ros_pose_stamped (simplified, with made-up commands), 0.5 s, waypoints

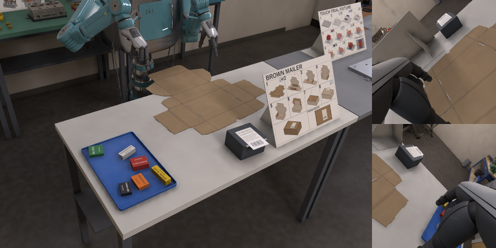R 474 -323 258, 0 0 -100, 100 0 0, 72, tips 15 -12 123, 15 105 124, 6 43 75. L 437 89 193, 0 0 -100, -100 0 0, 72, tips 15 12 123, 15 -105 124, 6 -44 74. Base. Camera 1542 -998 905, -60 53 -60, 63 78 6
right_pose: {position: {x: 0.4739, y: -0.3235, z: 0.2577}, orientation: {x: -0.707, y: -0.707, z: 0.001, w: 0.000}}
right_gripper: {position: 0.0715}
right_thumb: {thumb_x: 0.0152, thumb_y: -0.0123, thumb_z: 0.1230}
right_index: {index_x: 0.0153, index_y: 0.1052, index_z: 0.1238}
right_middle: {middle_x: 0.0061, middle_y: 0.0432, middle_z: 0.0747}
left_pose: {position: {x: 0.4372, y: 0.0886, z: 0.1929}, orientation: {x: 0.707, y: -0.707, z: -0.001, w: 0.000}}
left_gripper: {position: 0.0718}
left_thumb: {thumb_x: 0.0152, thumb_y: 0.0123, thumb_z: 0.1230}
left_index: {index_x: 0.0151, index_y: -0.1054, index_z: 0.1237}
left_middle: {middle_x: 0.0057, middle_y: -0.0436, middle_z: 0.0744}
base: {forward: 0.0000, left: 0.0000, turn_left: 0.000}

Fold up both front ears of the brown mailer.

right_pose: {position: {x: 0.4738, y: -0.3238, z: 0.1362}, orientation: {x: -0.707, y: -0.707, z: 0.004, w: 0.001}}
right_gripper: {position: 0.0718}
right_thumb: {thumb_x: 0.0150, thumb_y: -0.0120, thumb_z: 0.1231}
right_index: {index_x: 0.0160, index_y: 0.1056, index_z: 0.1242}
right_middle: {middle_x: 0.0065, middle_y: 0.0438, middle_z: 0.0750}
left_pose: {position: {x: 0.4458, y: 0.0879, z: 0.0382}, orientation: {x: 0.706, y: -0.706, z: -0.034, w: 0.032}}
left_gripper: {position: 0.0715}
left_thumb: {thumb_x: 0.0152, thumb_y: 0.0120, thumb_z: 0.1231}
left_index: {index_x: 0.0150, index_y: -0.1057, index_z: 0.1242}
left_middle: {middle_x: 0.0057, middle_y: -0.0436, middle_z: 0.0743}
base: {forward: -0.0003, left: -0.0002, turn_left: 0.000}
